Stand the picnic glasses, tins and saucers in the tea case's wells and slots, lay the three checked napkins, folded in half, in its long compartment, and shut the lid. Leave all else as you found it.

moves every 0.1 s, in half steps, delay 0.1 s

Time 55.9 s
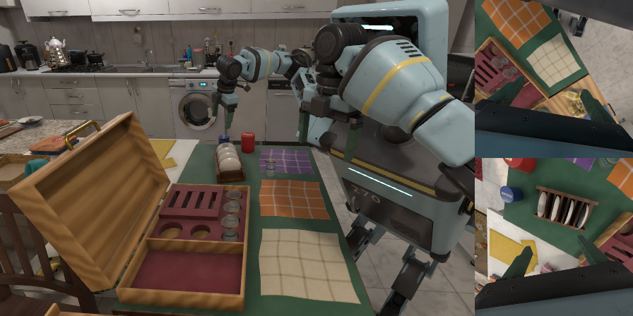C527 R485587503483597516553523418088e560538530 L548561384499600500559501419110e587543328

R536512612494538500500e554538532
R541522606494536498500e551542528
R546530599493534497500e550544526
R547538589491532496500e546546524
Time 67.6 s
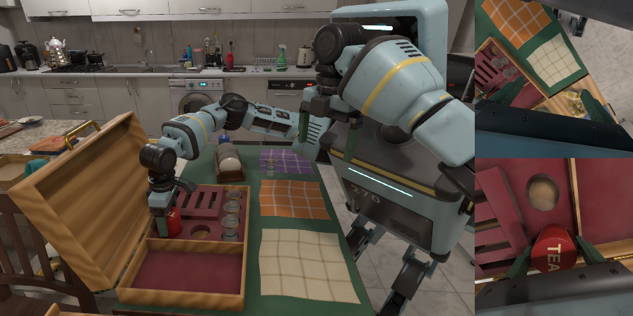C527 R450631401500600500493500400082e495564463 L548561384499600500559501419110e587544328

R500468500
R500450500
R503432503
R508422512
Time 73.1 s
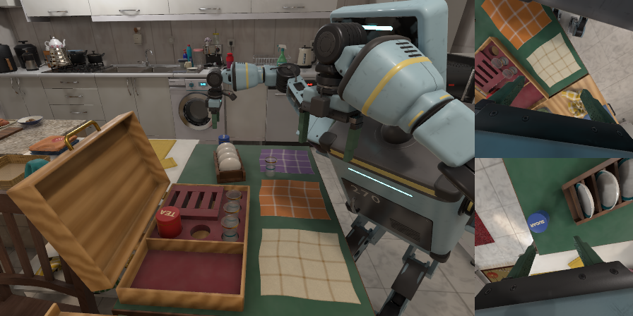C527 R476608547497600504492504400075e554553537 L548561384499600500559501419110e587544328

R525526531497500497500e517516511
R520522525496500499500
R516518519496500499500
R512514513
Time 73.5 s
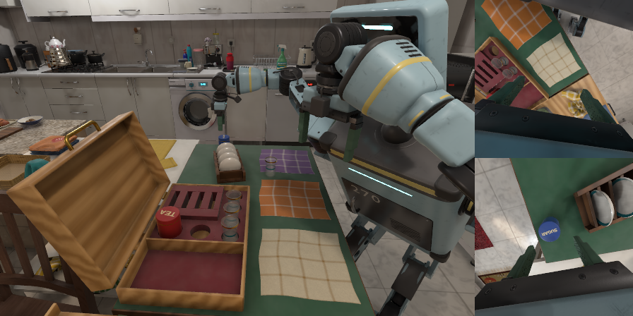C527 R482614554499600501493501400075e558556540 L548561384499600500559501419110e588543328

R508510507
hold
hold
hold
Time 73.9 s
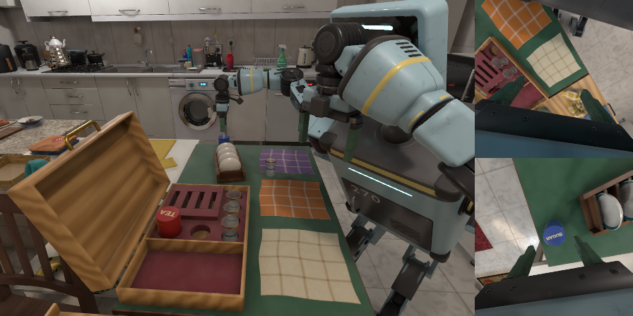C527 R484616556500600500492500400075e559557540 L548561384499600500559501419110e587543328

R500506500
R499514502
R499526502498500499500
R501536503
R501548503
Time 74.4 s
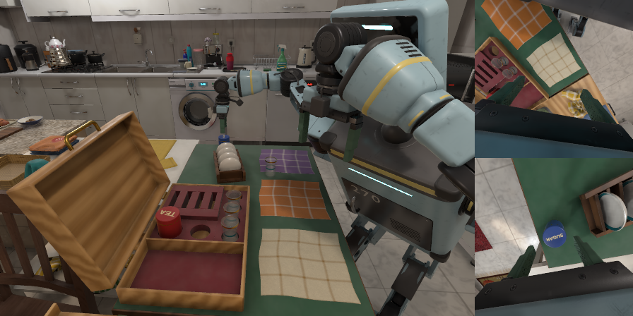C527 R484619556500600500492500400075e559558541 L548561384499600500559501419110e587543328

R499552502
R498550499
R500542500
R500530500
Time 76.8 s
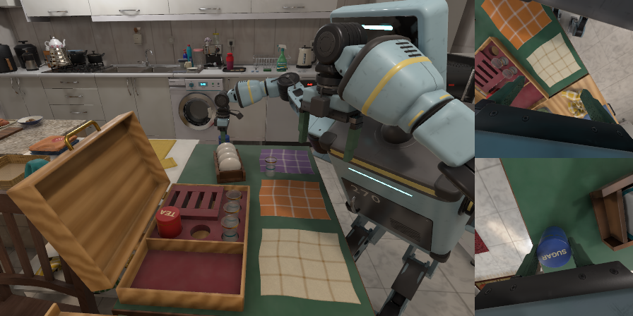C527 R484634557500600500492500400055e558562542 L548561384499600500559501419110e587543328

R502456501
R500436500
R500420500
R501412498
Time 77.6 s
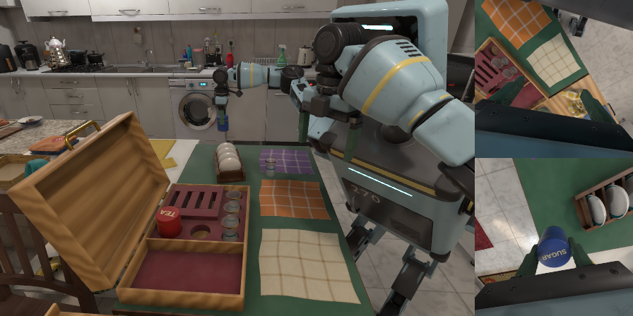C527 R483607554500600500492500400055e559554539 L548561384499600500559501419110e587543329

R477488414
R478496412
R479498410
R477498410
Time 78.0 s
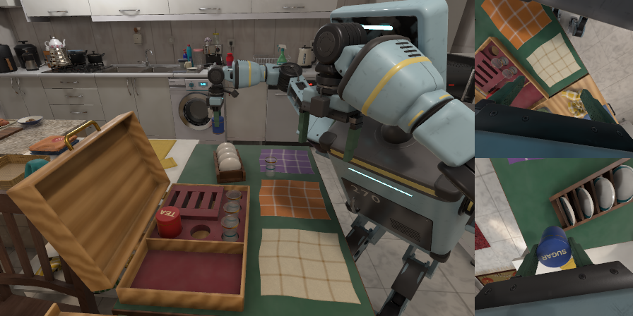C527 R478603534500600501492501400055e556551537 L548561384499600500559501419110e587543329

R477498410
R480498411
R483500410
R485500411
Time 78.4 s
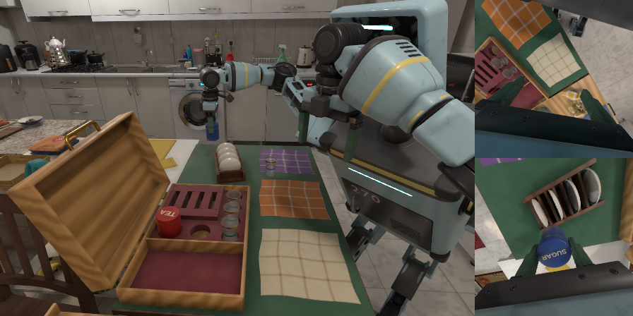C527 R473603515500600501492501400055e549551534 L548561384499600500559501419110e587543329

R488500410
R490500408
R492502409
R493502407
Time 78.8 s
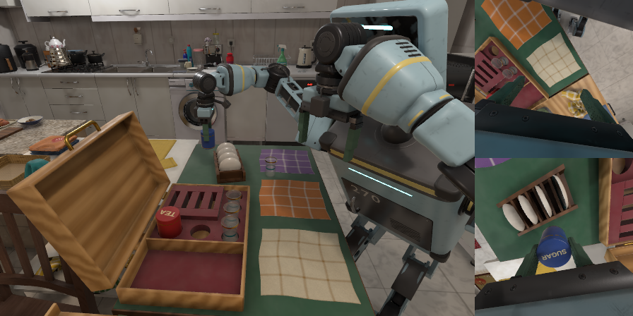C527 R471603495500600501492501400055e540551531 L548561384499600500559501419110e587543329

R496502409
R498502409
R499502408
R502502406
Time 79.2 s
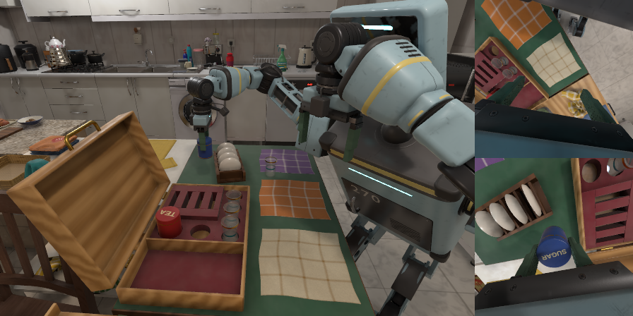C527 R470604475500600501492501400055e531550524 L548561384499600500559501419110e587543329

R503502407
R503502407
R503502407
R503502407497498501500
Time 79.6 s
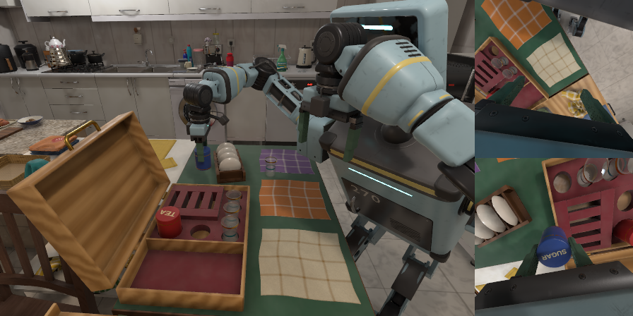C527 R471604455500600501492501400055e524543513 L548561384499600500559501419110e587543329

R503502407
R503502407
R503504407e474484428
R503504407e466506438
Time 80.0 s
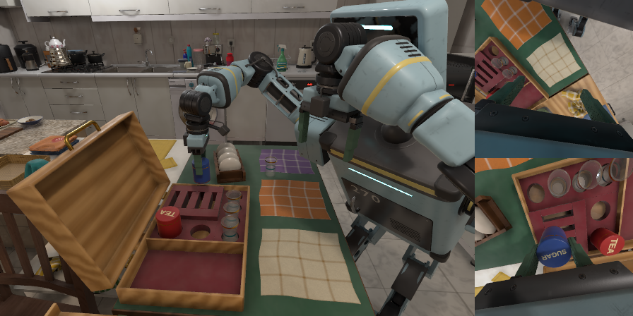C527 R472605435500600500493500400055e518537498 L548561384499600500559501419110e587543329

R503504409e459524446
R502502411e457530445
R503504409e459532439
R504508412e463534439
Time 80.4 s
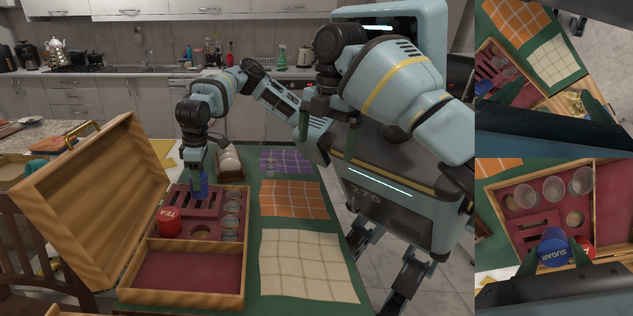C527 R472606418500600501493501400055e510540484 L548561384499600500559501419110e587543329

R503528424498502499500e468536443
R502550439e473536453
R500564466e475542475
R501564487e481536493
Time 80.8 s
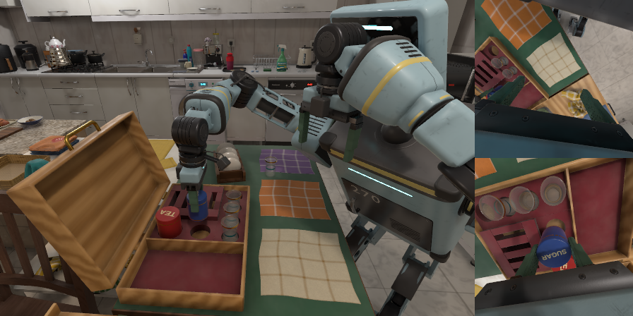C527 R473614400500600500492500400055e503548472 L548561384499600500559501419110e587544329

R500548500
R499526502
R500512500
hold
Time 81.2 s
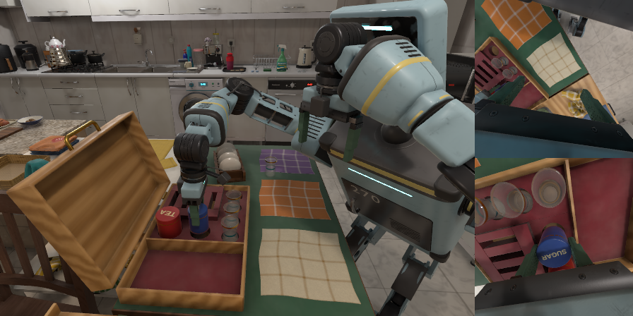C527 R473623400500600500492500400055e500553471 L548561384499600500559501419110e587544329

R500500500
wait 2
R500500500
R500504500
R502510501
R503514499
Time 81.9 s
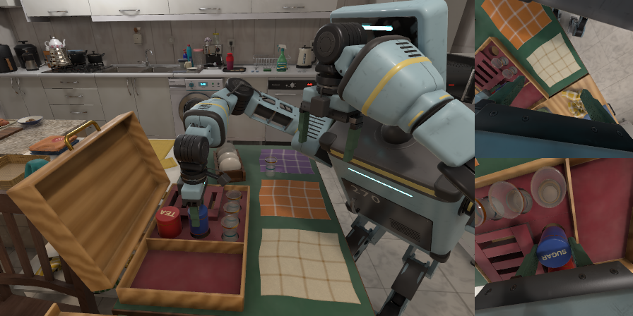C527 R473624400500600500492500400055e500554471 L548561384499600500559501419110e587544329

R501518498
R500520500
R500520500
R500520500
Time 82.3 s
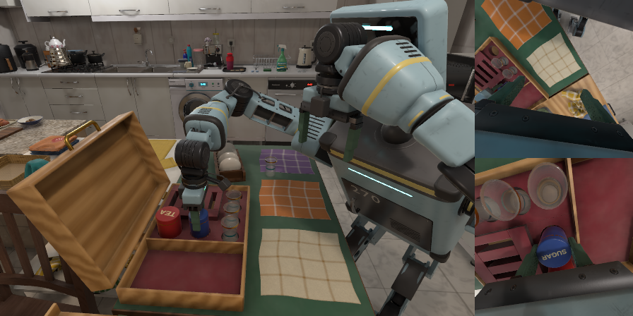C527 R473628400500600500492500400055e499555470 L548561384499600500559501419110e587544329

R500518500
R500516500
R500510500
R500506500
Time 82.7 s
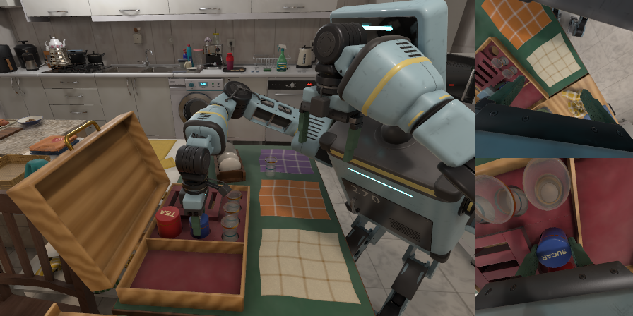C527 R473632400500600500492500400055e498556470 L548561384499600500559501419110e587544329

hold
hold
R500502500500500500510
R500502500500500500509
hold
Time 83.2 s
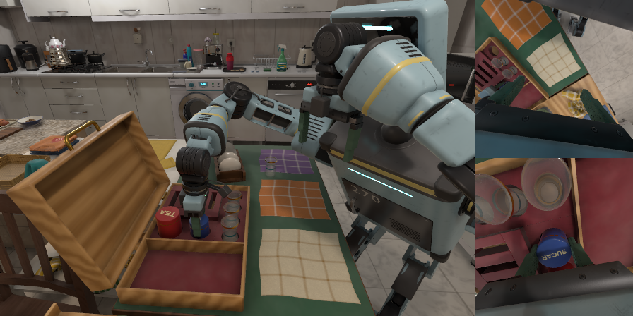C527 R473632400500600500492500400060e498557470 L548561384499600500559501419110e587544329

hold
R500496500
R500488500
R500470500
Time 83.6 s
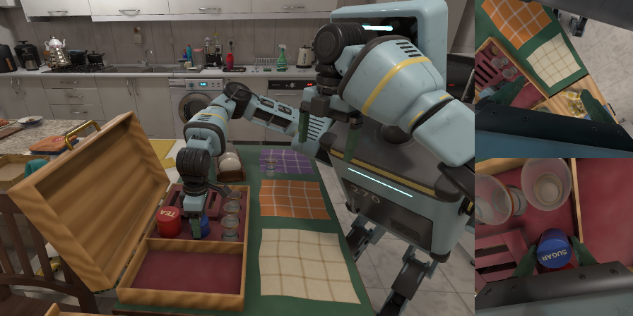C527 R473632400500600500492500400064e498557470 L548561384499600500559501419110e587544329

R500452500
R501436503
R502426505
R504428519500500500494
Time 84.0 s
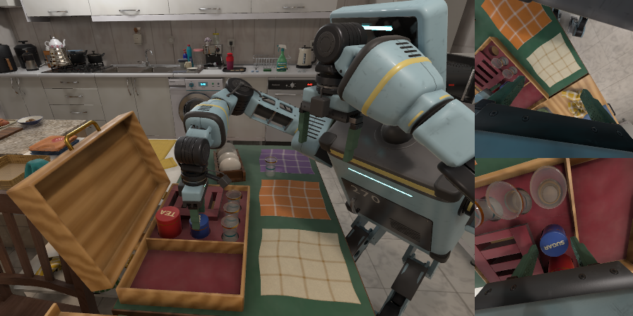C527 R473623400500600500492500400064e500553471 L548561384499600500559501419110e587544329

R507436537
R510454553500500500494
R509472559
R506484552501500498494e507508550
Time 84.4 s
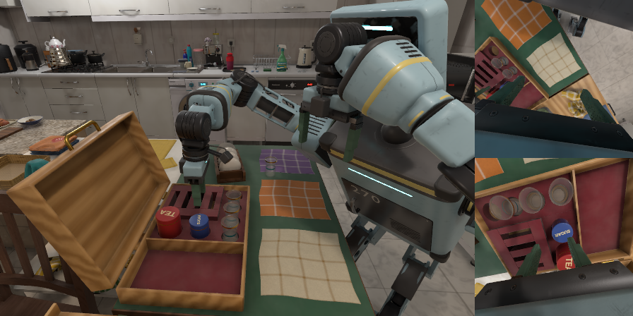C527 R474610407500600499492499400053e503548479 L548561384499600500559501419110e587544329

R504492534
R502498516502500501494
R502500507
R502500501500500500494
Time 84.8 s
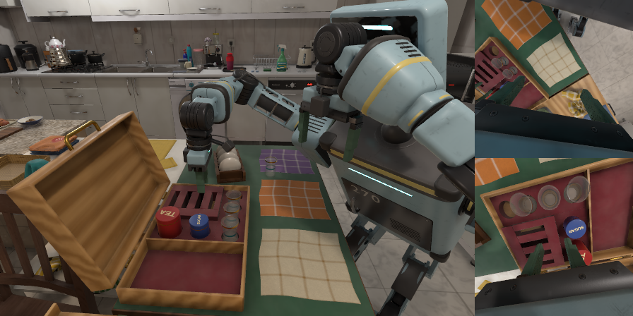C527 R475607415500600499492499400041e505549487 L548561384499600500559501419110e587544328

R500500500
hold
hold
R499498502
R499498508502498501500
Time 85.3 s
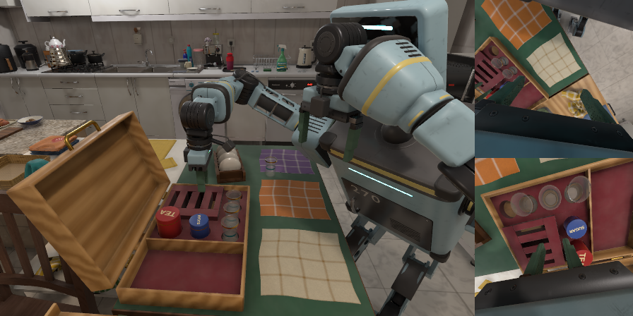C527 R476607415500600500492500400035e505549487 L548561384499600500559501419110e587544328

R498496516503496503500e508490507
R496494522505496504500e514482509
R496492528505496504500e517480513
R495492535507496505500e519478518
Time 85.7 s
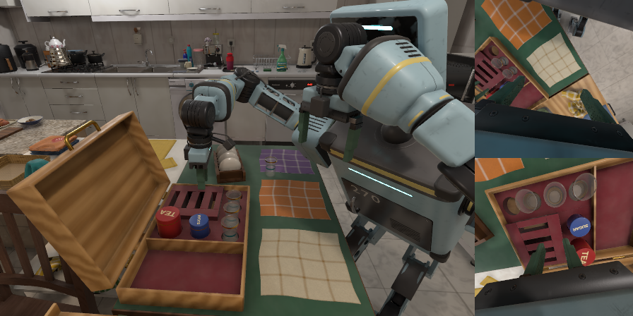C527 R475607418498600501494501400035e506548488 L548561384499600500559501419110e587544328

R492492542506494507500e522476521
R492490548508494507500e527474525
R496490556509494505500e530474527
R498488561509494505500e535474531
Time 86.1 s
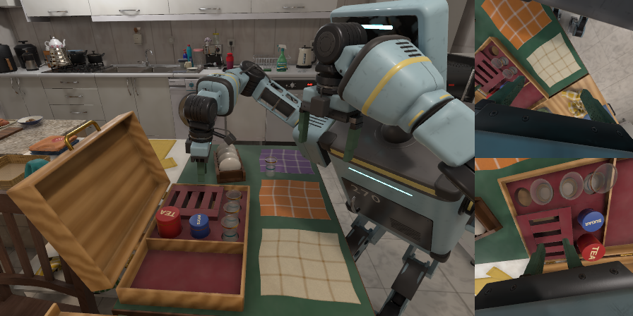C527 R474605427494600506498506400035e511543493 L548561384499600500559501419110e587543328

R498490566507494503500e538476534
R499492570507496503500e540478537
R501492575507496503500e543478540
R507494578506496500500e546482541
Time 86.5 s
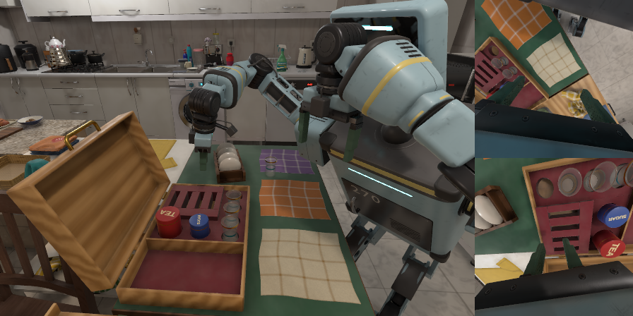C527 R473603441490599511502511401035e519538500 L548561384499600500559501419110e587544329

R511498577504496500500e548486542
R516502577503496499500e547490544
R518504576501496496500e547494544
R522508572500496496500e546498541
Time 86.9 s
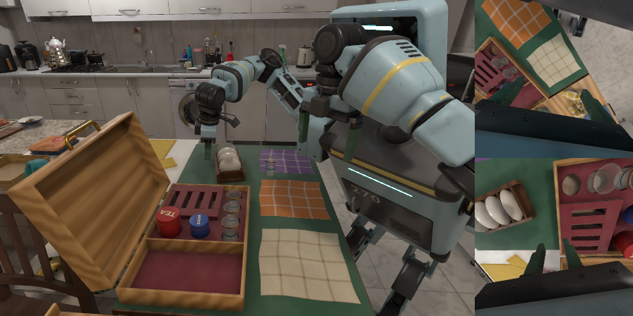C527 R476602458490599513505514401035e529535510 L548561384499600500559501419110e588543328

R524512567498496495500e547502539
R527516559498496495500e543506538
R529518554496496494500e541510537
R529520547496496494500e538512534
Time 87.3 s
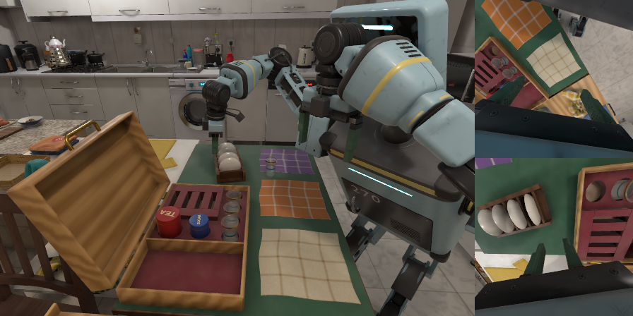C527 R481605472493599511509512401035e539536519 L548561384499600500559501419110e587544328

R529522541494498493500e535514531
R528520534493498495500
R526520527493496495500
R522518521493496495500
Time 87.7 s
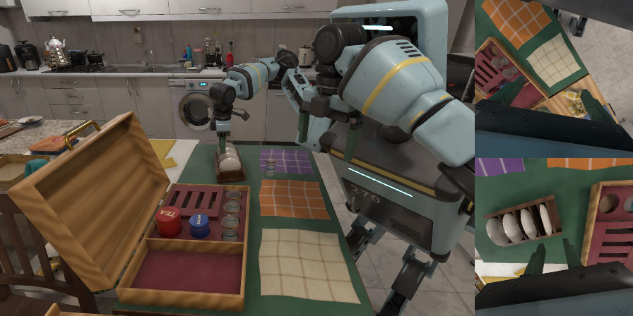C527 R487609481496600506512506401035e548539526 L548561384499600500559501419110e587544328

R520516516495496496500
R515514512497498497500
R512510509497498497500
R507506505
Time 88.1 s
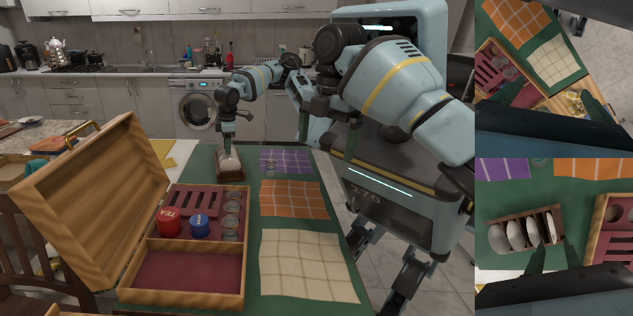C527 R492613485499600501514501401035e552541530 L548561384499600500559501419110e587544328

hold
hold
R500500500
R502506501
R504512501
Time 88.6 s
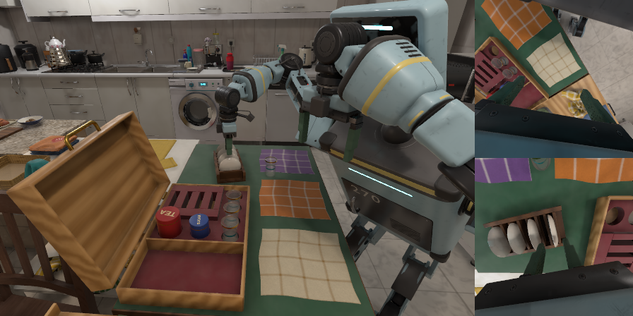C527 R492613485500600500515500401035e553542530 L548561384499600500559501419110e587544328

R504524501
R506534502
R506544502
R504548501
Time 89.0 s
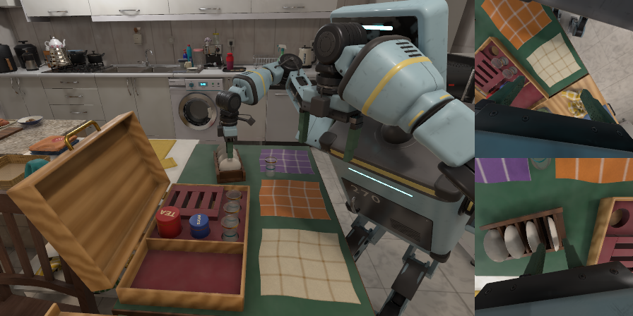C527 R494618486500600500515500401035e552543531 L548561384499600500559501419110e587544329

R502548501
R502540501
R500528500
R500516500
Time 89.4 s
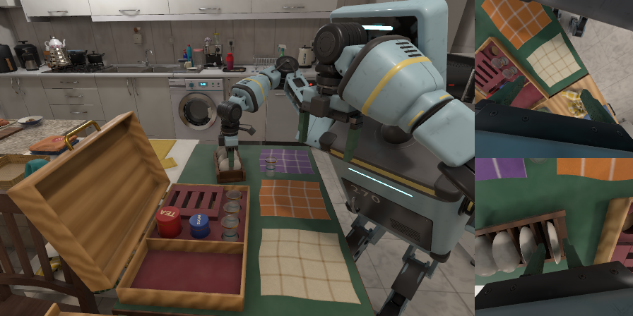C527 R494627486500600500515500401035e550545531 L548561384499600500559501419110e587544329

R500508500
hold
hold
hold
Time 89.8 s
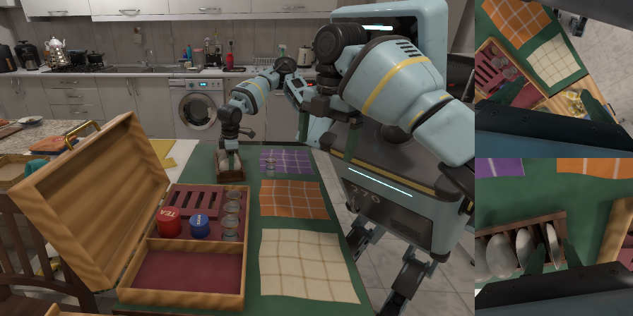C527 R494630486500600500515500401035e549545531 L548561384499600500559501419110e587544329

R500498500500500500497
hold
R500500500500500500497
hold
R500500500500500500497
